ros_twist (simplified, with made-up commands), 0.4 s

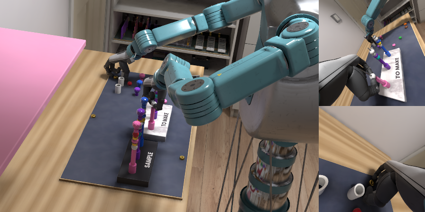R 604 -327 5, 3 -2 -100, 89 -46 4, 14, tips 17 27 106, 17 68 108, 7 44 74. L 423 37 112, 2 -3 -100, -64 77 -4, 4, tips 18 -33 106, 19 -59 108, 6 -44 65. Base. Camera 305 1497 939, 6 -87 -49, -99 -12 10

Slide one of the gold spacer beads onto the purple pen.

right_twist: {linear: {x: 0.000, y: 0.000, z: 0.000}, angular: {x: 0.00, y: 0.00, z: 0.00}}
right_gripper: {position: 0.015}
right_thumb: {thumb_x: 0.000, thumb_y: 0.000, thumb_z: 0.000}
right_index: {index_x: 0.000, index_y: 0.000, index_z: 0.000}
right_middle: {middle_x: 0.000, middle_y: 0.000, middle_z: 0.000}
left_twist: {linear: {x: 0.000, y: 0.000, z: -0.009}, angular: {x: 0.00, y: 0.00, z: 0.00}}
left_gripper: {position: 0.001}
left_thumb: {thumb_x: 0.000, thumb_y: 0.000, thumb_z: 0.000}
left_index: {index_x: 0.000, index_y: 0.000, index_z: 0.000}
left_middle: {middle_x: 0.000, middle_y: 0.000, middle_z: 0.000}
cmd_vel: {linear: {x: 0.000, y: 0.000}, angular: {z: 0.000}}
